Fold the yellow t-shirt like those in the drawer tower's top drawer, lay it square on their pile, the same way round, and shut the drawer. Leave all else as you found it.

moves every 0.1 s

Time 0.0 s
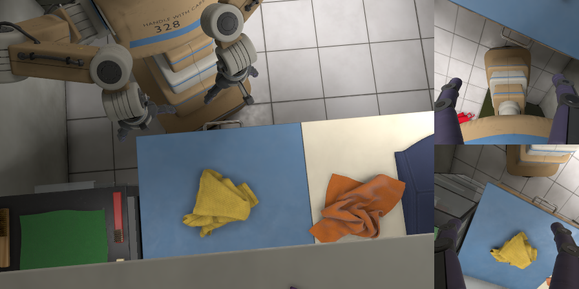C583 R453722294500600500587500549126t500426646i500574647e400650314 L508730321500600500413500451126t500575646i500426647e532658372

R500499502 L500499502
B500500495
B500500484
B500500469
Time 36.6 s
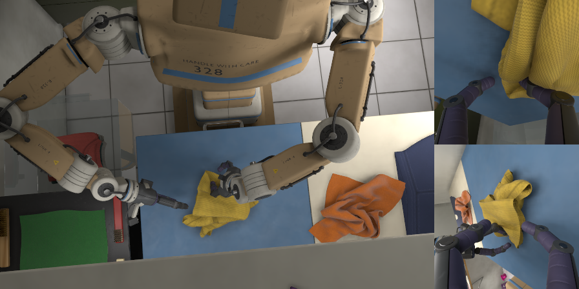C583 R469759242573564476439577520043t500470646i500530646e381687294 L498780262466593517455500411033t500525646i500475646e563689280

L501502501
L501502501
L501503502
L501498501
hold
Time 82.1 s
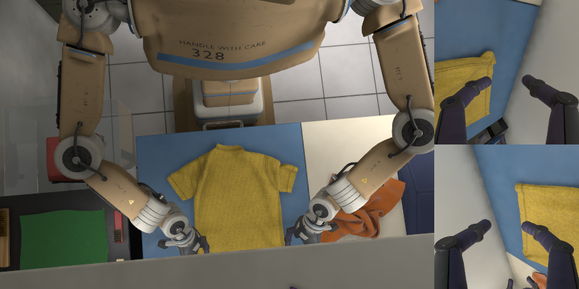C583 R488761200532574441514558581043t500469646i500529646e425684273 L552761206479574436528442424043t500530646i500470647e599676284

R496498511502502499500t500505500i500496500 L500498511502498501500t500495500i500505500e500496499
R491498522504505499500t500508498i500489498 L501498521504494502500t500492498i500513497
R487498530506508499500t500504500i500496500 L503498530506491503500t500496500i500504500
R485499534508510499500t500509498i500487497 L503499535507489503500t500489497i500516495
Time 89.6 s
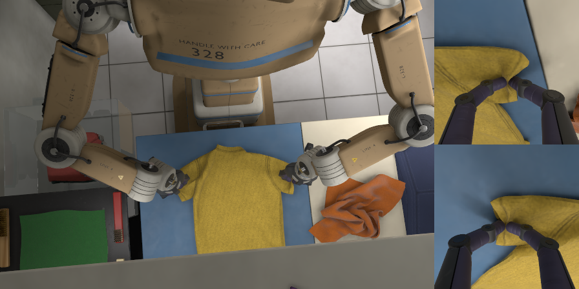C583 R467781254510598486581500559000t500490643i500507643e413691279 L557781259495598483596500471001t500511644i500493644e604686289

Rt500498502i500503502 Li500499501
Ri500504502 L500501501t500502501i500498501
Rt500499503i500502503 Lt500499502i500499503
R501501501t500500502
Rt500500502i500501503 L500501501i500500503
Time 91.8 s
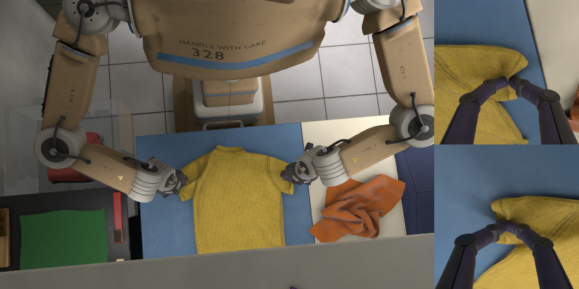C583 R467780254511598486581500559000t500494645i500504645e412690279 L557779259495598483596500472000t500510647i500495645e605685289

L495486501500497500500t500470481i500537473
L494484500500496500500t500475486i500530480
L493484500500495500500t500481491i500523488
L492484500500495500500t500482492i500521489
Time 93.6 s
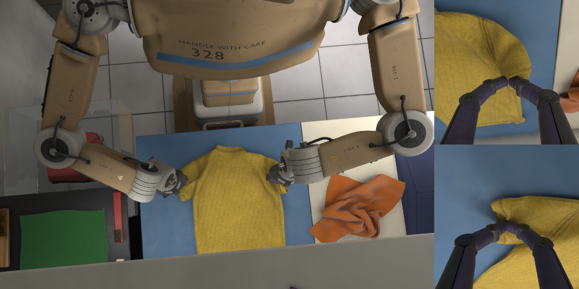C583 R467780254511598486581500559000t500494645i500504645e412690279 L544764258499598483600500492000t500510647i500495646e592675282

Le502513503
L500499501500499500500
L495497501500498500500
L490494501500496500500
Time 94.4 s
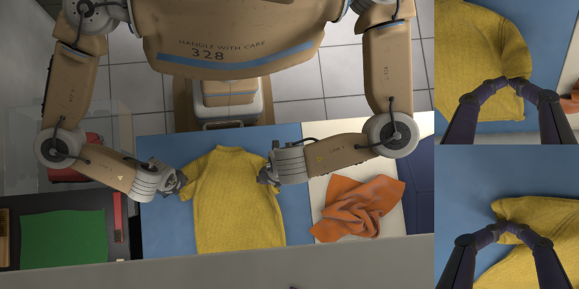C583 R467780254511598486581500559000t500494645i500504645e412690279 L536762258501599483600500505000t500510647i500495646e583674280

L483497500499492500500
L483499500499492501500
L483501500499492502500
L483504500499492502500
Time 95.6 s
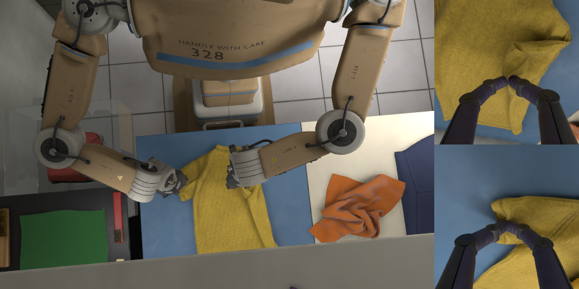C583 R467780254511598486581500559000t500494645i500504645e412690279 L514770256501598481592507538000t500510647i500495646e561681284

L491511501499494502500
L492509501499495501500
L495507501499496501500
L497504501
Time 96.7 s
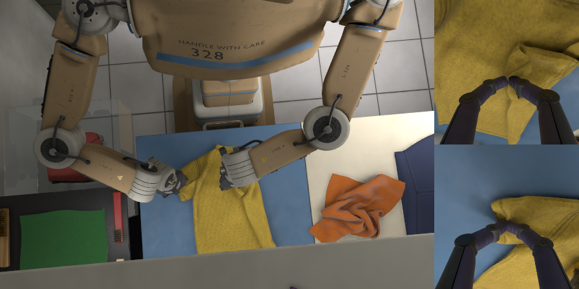C583 R467780254511598486581500559000t500494645i500504645e412690279 L510775256500598480589509546000t500510647i500495646e556685286

hold
hold
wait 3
L504499500
L507500499
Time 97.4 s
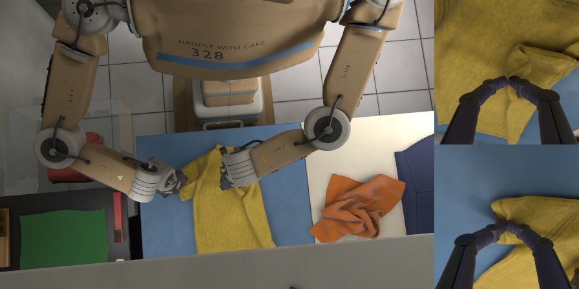C583 R467780254511598486581500559000t500494645i500504645e412690279 L511775256500598481589509546000t500510647i500495646e557685286

L508501499
L507501500
L505500501t500488494i500514493
L503499501t500496497i500502498
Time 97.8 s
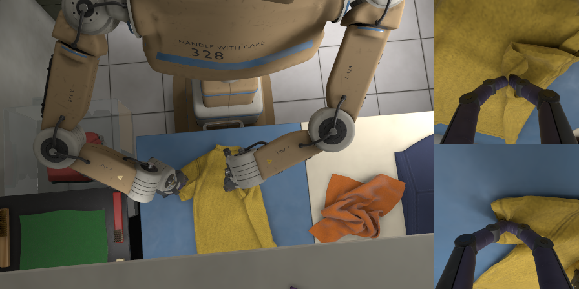C583 R467780254511598486581500559000t500494645i500504645e412690279 L513776256500598480589509546000t500510647i500495646e559685285

L502498501t500508499i500487500
L501497501t500503499i500492501
L501495501t500513500i500483501
L501493501t500506500i500492501
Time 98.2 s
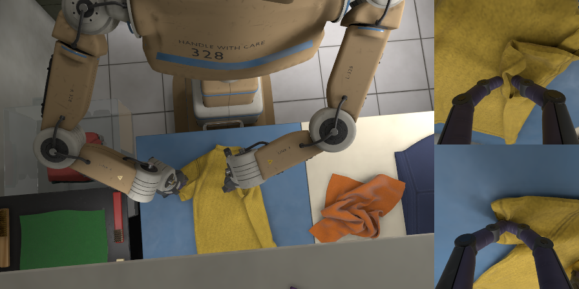C583 R467780254511598486581500559000t500494645i500504645e412690279 L513775255500598480589509546014t500516646i500485646e559685285

L501489501t500510500i500490500
L501485501t500505500
L503480501
L505478500
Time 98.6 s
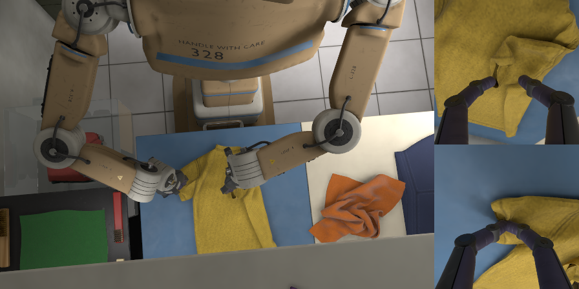C583 R467780254511598486581500559000t500494645i500504645e412690279 L514769255500598480589509546032t500525646i500476647e561682284

L511482497499502498500e504482494
L516486493497504495500
L521487490495507493500e506484496
L526487486493508492500e509483496
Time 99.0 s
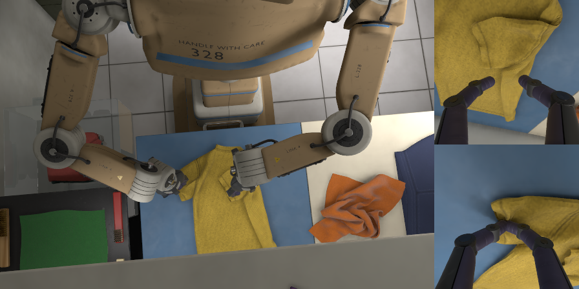C583 R467780254511598486581499559000t500494645i500504645e412690279 L520763252504597476592506540033t500525646i500475647e564675282

L528490483493509493500e511487496
L528494482493509493500e513492497
L527497481492507495500e516494497
L527498480492506497500e518498498
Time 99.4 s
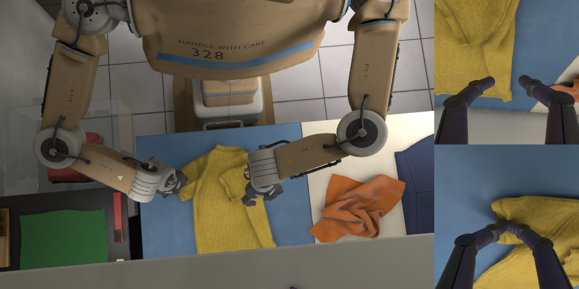C583 R467780254511598486580500559000t500494645i500504645e412690279 L532760243510593464596501528033t500525646i500475647e570670280

L526500478492506498500e522502499
L525502477491505498500e522504500
L523503478492505498500
L519503481493504498500
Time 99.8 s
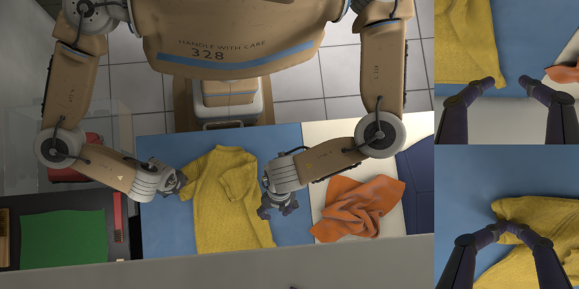C583 R467780254511598486581500559000t500494645i500504645e412690279 L542761233509588453598500520033t500525646i500475647e579671280

L515503485495503499500
L510502491496503500500
L505500496
L502499500499500500500
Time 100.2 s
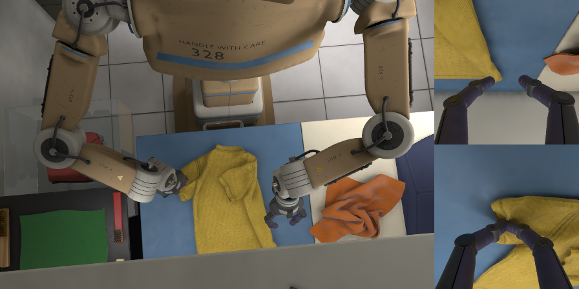C583 R467780254511598486581500559000t500494645i500504645e412690279 L546763227508585448599500516033t500525646i500475647e583672280

L501499501
hold
L499499500t500505500i500495500
L497499494498502500500
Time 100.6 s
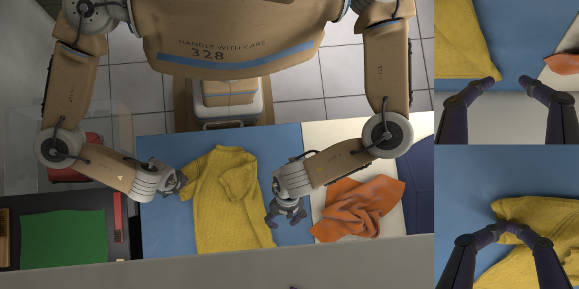C583 R467780254511598486581500559000t500494645i500504645e412690279 L546763227509585448599500516035t500526646i500474647e582672280

L494500487496503500500
L492502480494505500500
L491503476493506500500
L491505476492506499500
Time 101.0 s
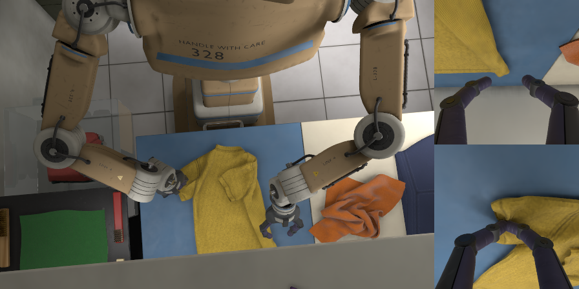C583 R467780254511598486581500559000t500494645i500504645e412690279 L543764218506581441600500510043t500530646i500470647e579674280

L492508478492507499500
L495509480492507500500
L496510483492506500500
L498512486494504500500
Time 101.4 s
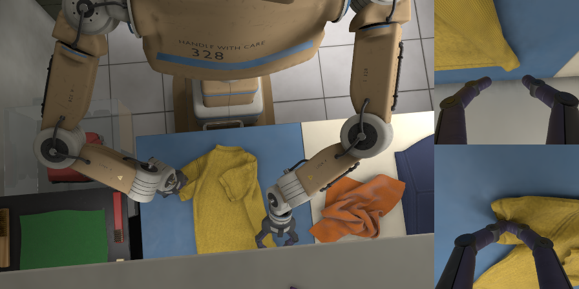C583 R467780254511598486581500559000t500494645i500504645e412690279 L540769209501574432600500501043t500530646i500470647e575680281

L499513490
L500512493e492519507
L500508497e496516506
L502505500
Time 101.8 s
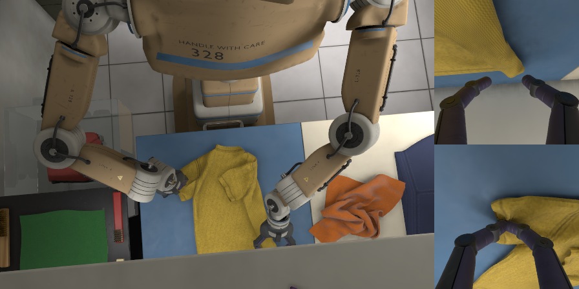C583 R467780254511598486581500559000t500494645i500504645e412690279 L539774205500572431600500499043t500530646i500470647e572687284

L501500501
hold
hold
L501500501
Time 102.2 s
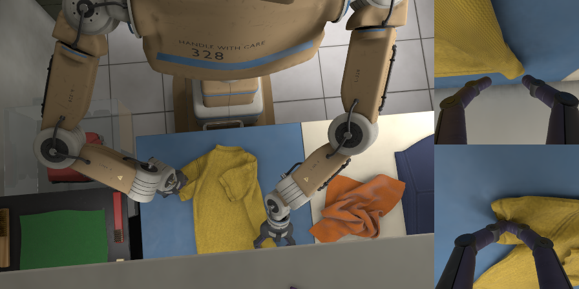C583 R467780254511598486581500559000t500494645i500504645e412690279 L539775205500572431600500499043t500530646i500470647e572688284

L501503500
L501505500
L502505500
L501505500
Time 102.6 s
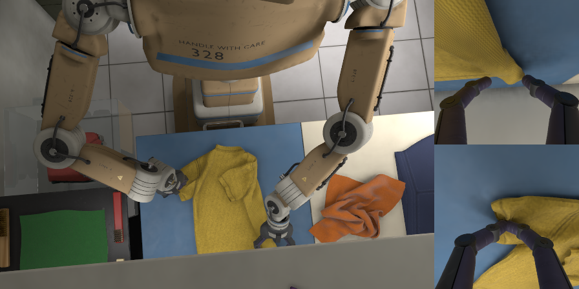C583 R467780254511598486581500559000t500494645i500504645e412690279 L540777204500572431600500499043t500530646i500470647e570690285

L501505500
L501503500
L501502501
hold
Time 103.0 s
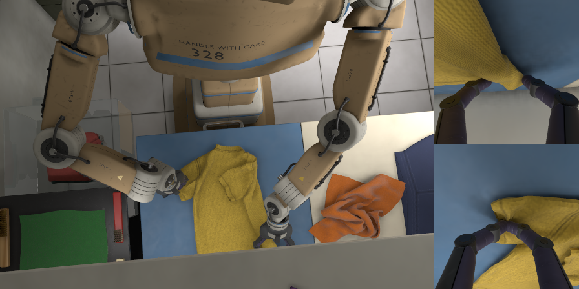C583 R467780254511598486581500559000t500494645i500504645e412690279 L540780203500572431600500499043t500530646i500470647e568693287

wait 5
L501497502
hold
hold
hold
Lt500497499i500505499
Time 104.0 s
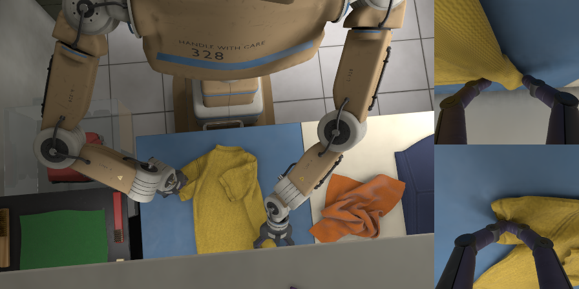C583 R467780254511598486581500559000t500494645i500504645e412690279 L540779203500572431600500499043t500530646i500470647e568693287

Lt500487497i500519495
Lt500494499i500508498
Lt500487496i500519494
Lt500483494i500523491
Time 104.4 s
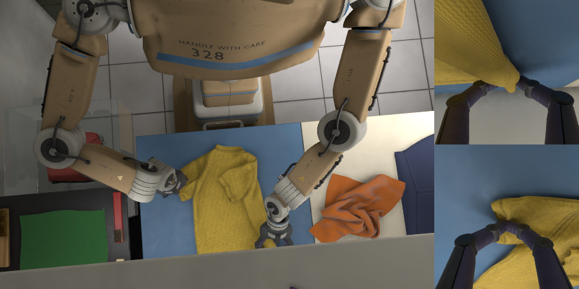C583 R467780254511598486581500559000t500494645i500504645e412690279 L540779203500572431600500499014t500518643i500487642e568693287

Lt500487496i500517494
Lt500487496i500516494
Lt500494500i500507499
Lt500493499i500509498
Lt500495499i500506499
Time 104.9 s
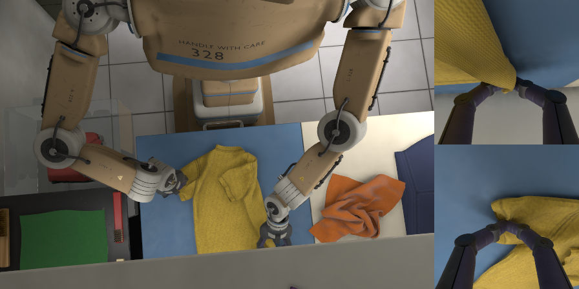C583 R467780254511598486581500559000t500494645i500504645e412690279 L540779203500572431600500499001t500512643i500494642e568693287

Lt500488495i500515493
Lt500489496i500512495
Lt500482491i500522487
Lt500474486i500532478
Lt500474484i500533476
Lt500474484i500534476
Lt500474484
hold
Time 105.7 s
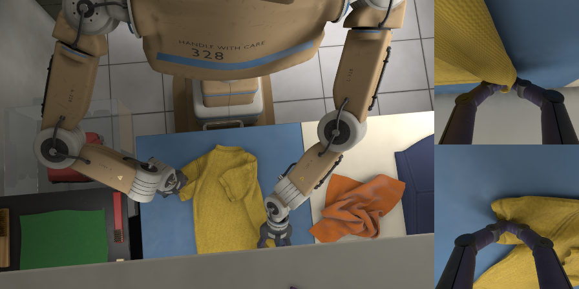C583 R467780254511598486581500559000t500494645i500504645e412690279 L540779203500572431600500499000t500510644i500494642e568693287

hold
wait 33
Le504506503
Le508511504
Le509512506
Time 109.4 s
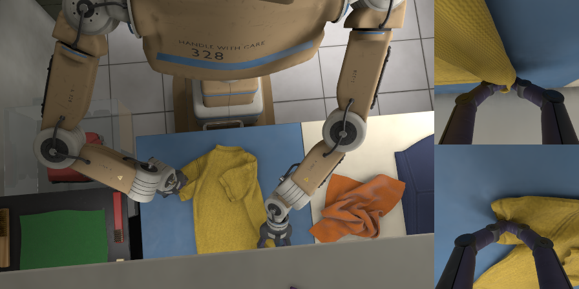C583 R467780254511598486581500559000t500494645i500504645e412690279 L539779203500572431600500499000t500510644i500494642e570695287

Le507512506
Le506513507
Le505513508
Le503513508
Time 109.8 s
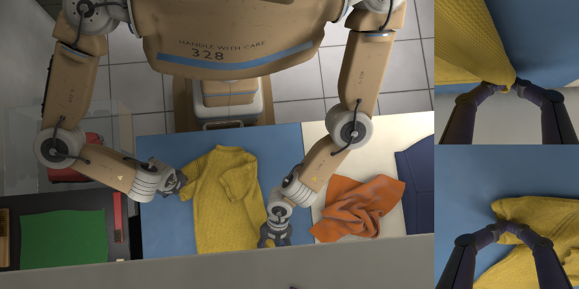C583 R467780254511598486581500559000t500494645i500504645e412690279 L540779203500572431600500499000t500510644i500494642e574700290

Le502514509
Le500514510
L500498502
L498496502e497504504
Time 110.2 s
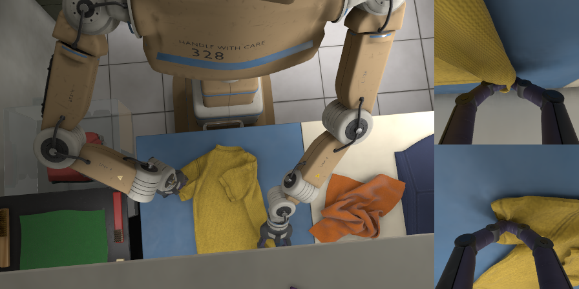C583 R467780254511598486581500559000t500494645i500504645e412690279 L540779203500572431600500499000t500510644i500494642e575705293

L495493501
L493493502
L492492501
L492494501
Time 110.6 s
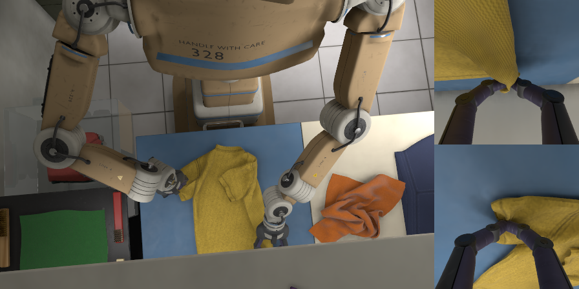C583 R467780254511598486581500559000t500494645i500504645e412690279 L536777203500572431600500499000t500510644i500494642e574705293

L492496501499501500500
L491498501
L491499501499501500500
L491499501499501500500
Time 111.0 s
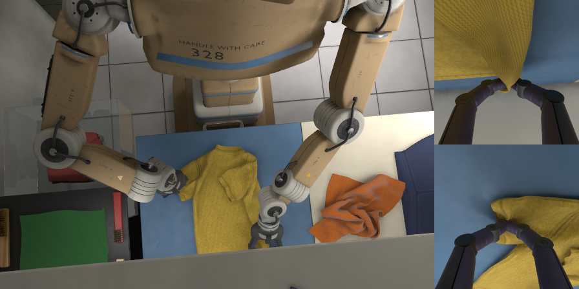C583 R467780254511598486581500559000t500494645i500504645e412690279 L532777203499571430600500498000t500510644i500494642e570705293

L492500501499502500500
L493500501
L494500501
L495500502
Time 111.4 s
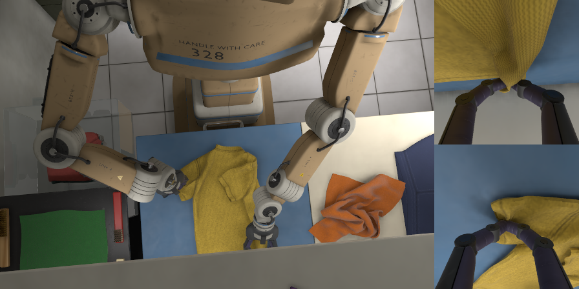C583 R467780254511598486581500559000t500494645i500504645e412690279 L529778202497571430600500496000t500510644i500494642e564704294

L498500502499501500500
hold
hold
L501498502
